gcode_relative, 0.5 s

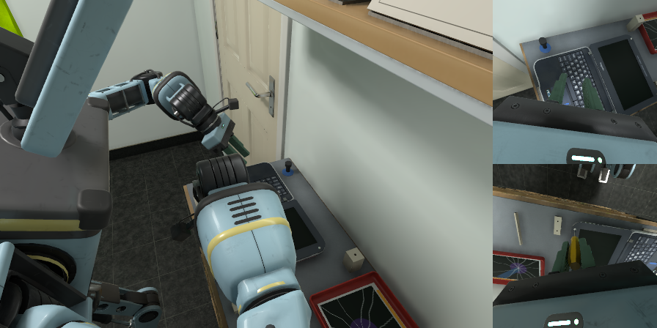R 362 -150 142, 0 1 -100, -39 92 1, 19. L 486 127 146, 54 -33 -77, -52 -86 0, 31. Base. Camera 290 -484 663, 24 72 -65, 94 -35 -3

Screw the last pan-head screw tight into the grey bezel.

T1 G91 G1 X0.1 Y0.0 Z-5.1 A0.0 B0.0 C0.0 S0.0
